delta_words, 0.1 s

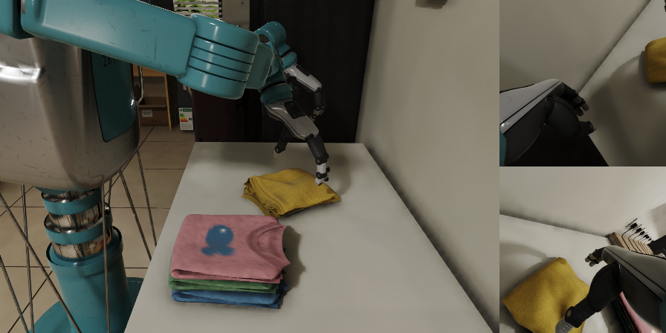R 103 336 685, -1 100 0, 60 0 -80, 96, tips 15 -23 117, 21 114 119, 4 114 121. L 148 314 941, 0 100 0, -97 0 26, 24, tips 15 -27 124, 21 -66 125, 4 -66 125. Base. Camera 1152, 0 44 90, 100 0 0

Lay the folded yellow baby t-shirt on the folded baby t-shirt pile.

R right 5 near 2 ccw 5t500504502i500490506m500488504 L down 1 near 2 open 1t500500500i500500500m500500500
